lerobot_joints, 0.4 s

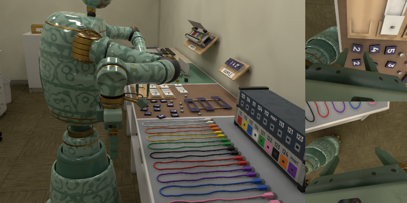R joints 88 19 90 120 55 122 -1, 159 -580 159, 0 0 -100, 0 -100 0, 110. L joints 94 49 -114 133 94 -86 12, 335 188 49, -1 0 -100, 98 -19 -1, 47. Torso joints 303. Base. Camera 154 -1306 557, 15 93 -34, 99 -15 3
{"right_j1.pos": 87.7, "right_j2.pos": 18.8, "right_j3.pos": 89.6, "right_j4.pos": 120.5, "right_j5.pos": 54.8, "right_j6.pos": 122.1, "right_j7.pos": -0.9, "right_grip.pos": 100, "left_j1.pos": 94.4, "left_j2.pos": 48.7, "left_j3.pos": -113.8, "left_j4.pos": 132.6, "left_j5.pos": 94.4, "left_j6.pos": -86.0, "left_j7.pos": 11.7, "left_grip.pos": 42, "t1.pos": 302.8, "forward.pos": 0.0, "left.pos": 0.0, "turn_left.pos": 0.0}

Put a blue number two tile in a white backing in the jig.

{"right_j1.pos": 87.7, "right_j2.pos": 18.9, "right_j3.pos": 89.6, "right_j4.pos": 120.4, "right_j5.pos": 54.8, "right_j6.pos": 122.1, "right_j7.pos": -0.9, "right_grip.pos": 100, "left_j1.pos": 90.7, "left_j2.pos": 48.1, "left_j3.pos": -114.5, "left_j4.pos": 130.0, "left_j5.pos": 89.5, "left_j6.pos": -84.1, "left_j7.pos": 10.7, "left_grip.pos": 42, "t1.pos": 302.8, "forward.pos": 0.0, "left.pos": -0.1, "turn_left.pos": 0.0}
